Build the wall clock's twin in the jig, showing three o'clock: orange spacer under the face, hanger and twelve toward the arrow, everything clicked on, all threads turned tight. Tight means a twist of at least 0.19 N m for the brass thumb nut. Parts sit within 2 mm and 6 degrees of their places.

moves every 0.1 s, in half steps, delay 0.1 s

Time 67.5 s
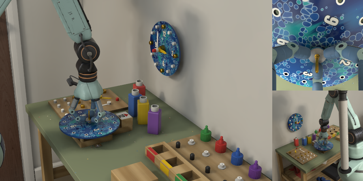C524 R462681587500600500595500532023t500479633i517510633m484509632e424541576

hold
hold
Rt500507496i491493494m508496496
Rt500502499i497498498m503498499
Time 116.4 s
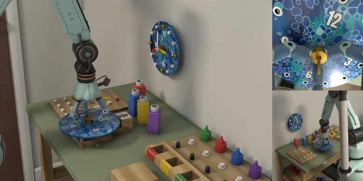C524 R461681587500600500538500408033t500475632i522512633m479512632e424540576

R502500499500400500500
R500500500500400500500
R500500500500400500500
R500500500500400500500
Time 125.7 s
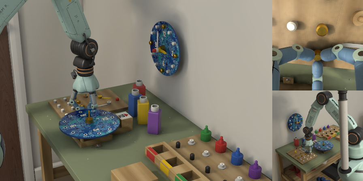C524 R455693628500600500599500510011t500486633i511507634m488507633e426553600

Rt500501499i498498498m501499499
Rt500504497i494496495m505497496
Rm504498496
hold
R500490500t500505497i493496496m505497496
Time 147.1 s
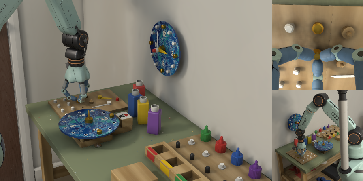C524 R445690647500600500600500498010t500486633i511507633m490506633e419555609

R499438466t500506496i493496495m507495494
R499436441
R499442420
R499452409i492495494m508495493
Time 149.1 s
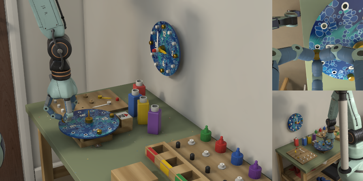C524 R442675577500600500600500498010t500486632i511505633m489505633e410531570

hold
R503508501t500510493i487493490m513492489
R504516500t500516488i480489482m520488481
R503520498t500517487i479488480m522487479
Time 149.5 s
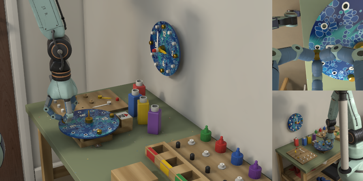C524 R442676577500600500600500497010t500486632i511506633m489505633e411532570

R502520499i478488480m522487478
R498516501t500518486i478487479m523486477
R499510503
R498504501
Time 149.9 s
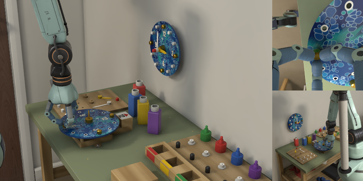C524 R443679577500600500600500497010t500486632i511506633m489505633e415534571

R499502498
R501502497
R503504498
hold
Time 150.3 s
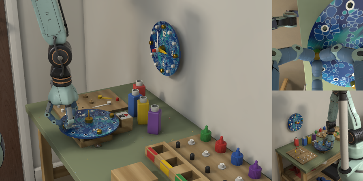C524 R443680577500600500600500497010t500486633i511506633m489505633e416535571

R502502503t500519485i476487477m524486475
R506506506t500521482i474486473m526485471
R510508506i474485472m527484470
R513514507t500522481i473485471
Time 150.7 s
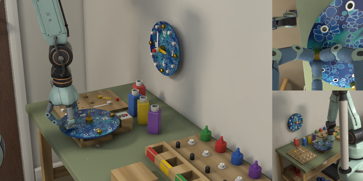C524 R443681577500600500600500497010t500486633i511506633m489505633e417535572

R514522508m528484469
R514526508t500523481i472485469m529485468
R513530507
R511530507
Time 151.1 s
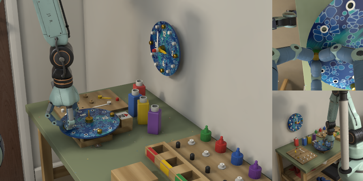C524 R443681577499600500600501498010t500484632i511505631m488504632e418536572

R511526507t500525481i471485469
R508516507
R505504504
R501496502m530486468
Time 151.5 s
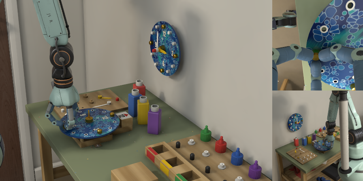C524 R443681577499600500600501498011t500484631i511504631m488504631e418536572

R498494501
R498496501t500525479i471484466m530485466
hold
Rt500521482i474485470m528485470
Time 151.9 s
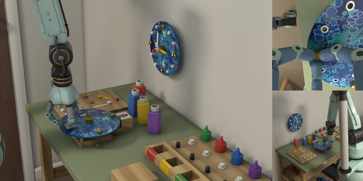C524 R443680577500600500600500497010t500486633i511506633m489505633e416535572

Rt500518486i477487476m524487476
hold
R497502499
R496504498t500514490i482490483m519490483
R497504499t500505497i493496495m507496495
Rt500499500i501500500m499500500
Rt500497500i503502500m497502500
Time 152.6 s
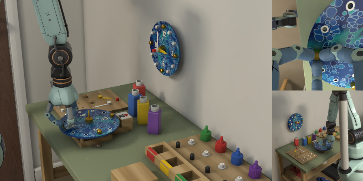C524 R443681577500600500600500497010t500486633i511506633m489505633e417535572

Rt500494500i505503500m495503500
Rt500493500i508505500m493505500
Ri505503500
Rt500498500i503502500
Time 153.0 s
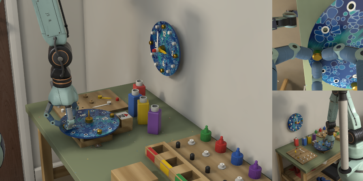C524 R443681577500600500600500497020t500480633i515509633m484508633e417535572

Rm499501500
hold
R500498500t500501500
R500486500
R500474504
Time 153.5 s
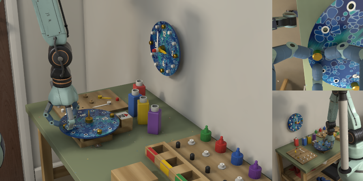C524 R443681577500600500600500497026t500478633i518510633m481510633e417535572

R498470522
R498472545
R497476573
R495482593
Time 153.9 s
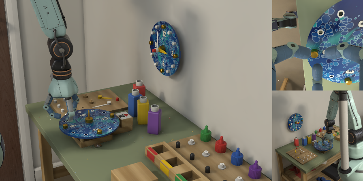C524 R442676580500600500600500497026t500479633i518510633m481510633e410532572

R495488604
R495494609
R495498613
R493500614
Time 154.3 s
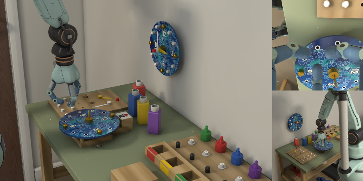C524 R442672603500600499600500498026t500479633i518510633m481510633e408533580

R494504611
R495506613
R494510611
R494514611
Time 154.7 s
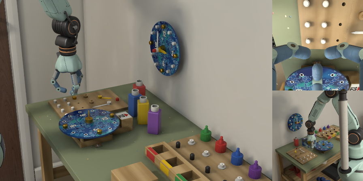C524 R441672625500600499600500497026t500479633i518510633m481510633e410538591

R496520606
R495524597
R496532574
R497538552
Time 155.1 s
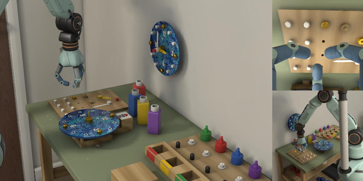C524 R440676651500600499600500497026t500479633i518510633m481510633e411546605

R500538525
R499534507
R500520500
hold
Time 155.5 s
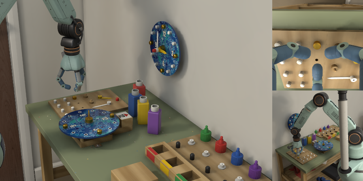C524 R440684658500600499600500498026t500479633i518510633m481510633e414553612

hold
hold
R501508497
R501518497
R499526498
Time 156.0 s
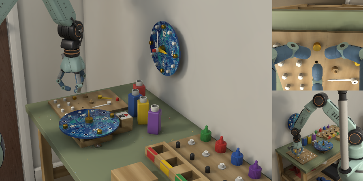C524 R440685658500600500600500498026t500479633i518510633m481510633e414554612

R499530498
R500526500
R500518500
R500510500
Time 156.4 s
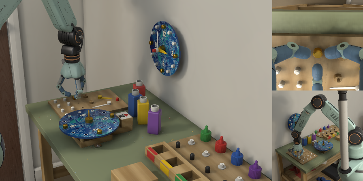C524 R440692657500600500600500498026t500479633i518510633m481510633e416557614

hold
hold
Rt500505500i495497500m505498500
hold
Rt500505500i495497500m505497500
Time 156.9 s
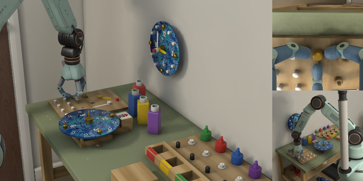C524 R440693657500600500600500498024t500480633i517510633m482510633e416558615

Rt500504500i495497500m505497500
Rt500504500i495497500m505497500
Rt500504500i495497500m505497500
Rt500501498i497499498m502499498
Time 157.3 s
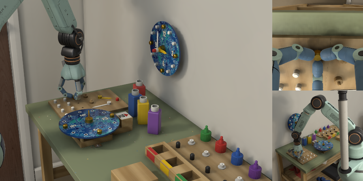C524 R440693657500600500600500498011t500486633i512507633m488507633e416558615

Rt500503496i494497495m505497495
R500500500t500503497
R500488500m505497496
R501474497t500504498m506496496
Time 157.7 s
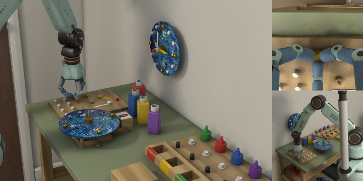C524 R440693657500600500600500498010t500486632i510506633m489507633e416558615

R503452489t500505497i494496496
R505436476i494496495m507496495
R510428453t500506496i493495495m507495495
R517430428
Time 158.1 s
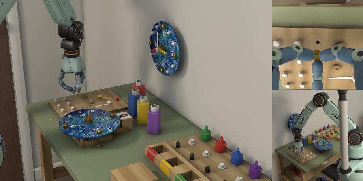C524 R441683655500600500600500498010t500486633i511506633m489506633e414551609

R520440410m508495494
R522456400t500507495i491495493m509495493
R524470397t500508495i490495493m510494493
R525480394i490494492m511493492
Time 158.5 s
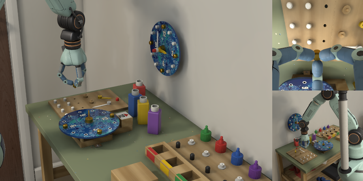C524 R444670637500600501600500498010t500486633i511506633m489506633e410540594

R525492394
R523502399
R519514420
R513526442
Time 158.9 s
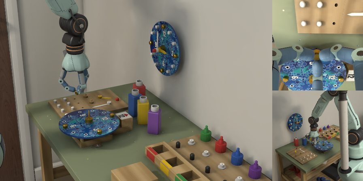C524 R449668614500600501600500498010t500486633i511505633m489506633e410534582

R508532470i491496494m508494494
R503532489t500506496i493497495m507495495
R500520500i493496495
hold
